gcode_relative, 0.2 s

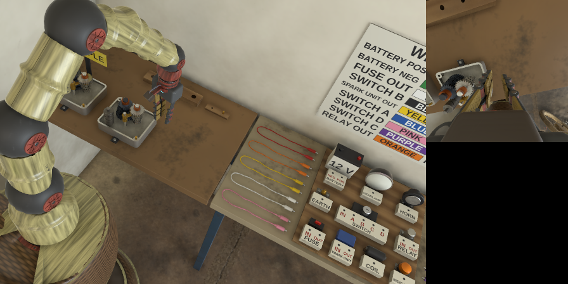R 525 -42 117, 0 2 -100, -14 -99 -2, 24. Base. Camera -192 -467 1169, 56 18 -81, 50 -85 16

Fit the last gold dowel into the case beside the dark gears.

G91 G1 X39.4 Y-22.7 Z0.9 A-0.1 B0.2 C0.0 S24.4
